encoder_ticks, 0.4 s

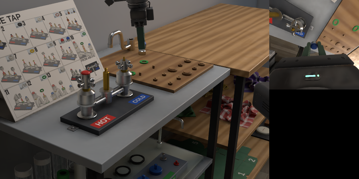R joints -72 41 76 0 69 -3, 281 475 165, -3 -10 -99, 97 -25 0, 24. Torso joints 476. Base. Camera -925 768 546, 89 -20 -40, -21 -98 1
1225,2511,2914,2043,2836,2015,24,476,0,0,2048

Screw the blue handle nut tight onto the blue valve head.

1152,2557,2813,2045,2890,2006,0,476,0,0,2048
